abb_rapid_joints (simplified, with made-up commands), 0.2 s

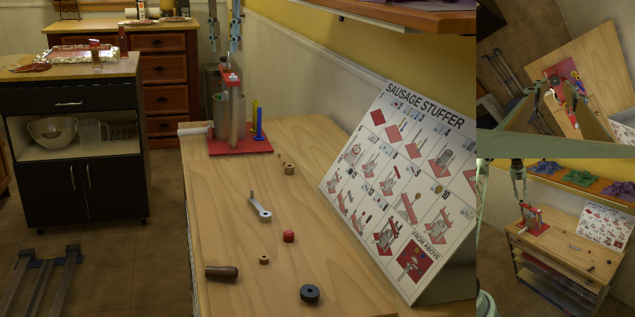R joints -27 41 74 0 66 152, 834 412 1149, 0 -1 -100, 82 -58 0, 44. Torso joints 147. Base. Camera 656 -947 1378, 14 90 -41, 99 -16 -1
MoveAbsJ [-27.2,40.6,73.6,-0.3,66.0,152.5], v10, fine, tool0;
g_MoveTo 43.5;
Set_torso [147.0];
Set_base [0.0,0.0,0.0];

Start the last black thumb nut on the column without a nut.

MoveAbsJ [-25.3,38.5,74.3,-0.3,67.3,145.9], v300, fine, tool0;
g_MoveTo 52.5;
Set_base [0.1,-0.1,0.0];
